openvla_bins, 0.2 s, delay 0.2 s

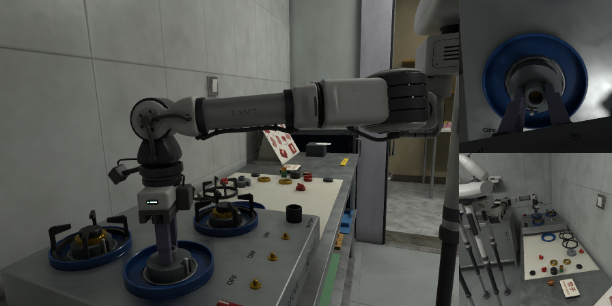R -103 166 497, 4 98 17, 6 -18 98, 27. Base. Camera 372, -5 -98 -18

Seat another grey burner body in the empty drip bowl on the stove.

128 128 128 128 128 128 105 128 128 128
